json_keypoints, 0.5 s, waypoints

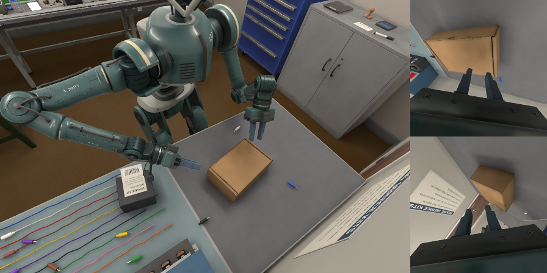R 356 -245 158, 72 60 -36, -61 29 -74, 30. L 434 20 148, 35 -37 -86, 46 87 -19, 30. Base. Camera 588 -535 813, -35 49 -79, 74 67 9
{"right": {"points": [270.3, -317.1, 201.1, 371.5, -252.6, 175.9, 340.9, -238.2, 139.2]}, "left": {"points": [392.8, 64.2, 252.0, 445.6, 41.6, 143.7, 422.8, -1.9, 153.2]}, "base": [0.0, 0.0, 0.000]}

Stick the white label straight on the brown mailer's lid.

{"right": {"points": [111.1, -392.5, 181.1, 228.1, -357.7, 170.7, 210.3, -347.1, 125.2]}, "left": {"points": [449.3, 24.8, 277.2, 473.0, 39.4, 157.8, 465.2, -10.0, 160.7]}}
